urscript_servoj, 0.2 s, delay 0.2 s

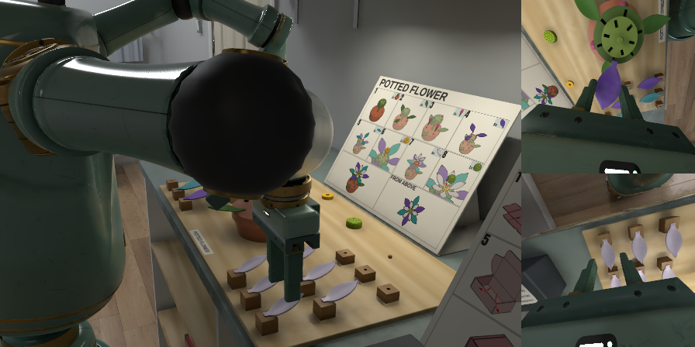R joints 120 72 -124 140 108 -90 93, 338 -289 77, 1 0 -100, -1 100 0, 42. L joints 124 21 -110 102 137 -93 163, 465 71 181, 1 4 -100, -87 49 1, 41. Torso joints 278. Base. Camera 97 -823 434, 34 88 -32, 93 -36 -1
servoj([2.0946, 1.2636, -2.1727, 2.4375, 1.8842, -1.5700, 1.6147]) # right
rq_move(158) # right
servoj([2.1674, 0.3636, -1.9182, 1.7828, 2.3846, -1.6149, 2.8490]) # left
rq_move(160) # left
set_torso([0.278])
set_base([0.000, 0.000, 0.0000])

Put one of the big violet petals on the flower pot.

servoj([2.1457, 0.3736, -1.9151, 1.7876, 2.3649, -1.5926, 2.8399]) # left
rq_move(178) # left
set_base([0.000, 0.000, 0.0001])
